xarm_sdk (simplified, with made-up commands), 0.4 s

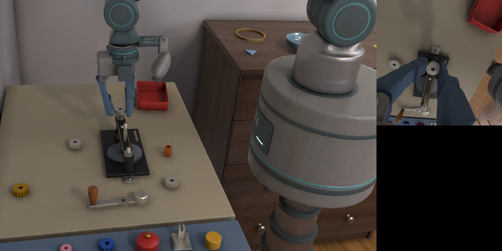R 505 -2 73, -7 0 -100, -100 -7 7, 27. Base. Camera 523 991 652, -15 -84 -52, -99 11 10
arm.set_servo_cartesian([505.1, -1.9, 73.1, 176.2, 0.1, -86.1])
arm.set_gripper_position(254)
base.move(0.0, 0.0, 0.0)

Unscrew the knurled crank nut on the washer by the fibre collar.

arm.set_servo_cartesian([510.8, -11.2, 74.0, 175.9, -0.2, -35.2])
arm.set_gripper_position(180)
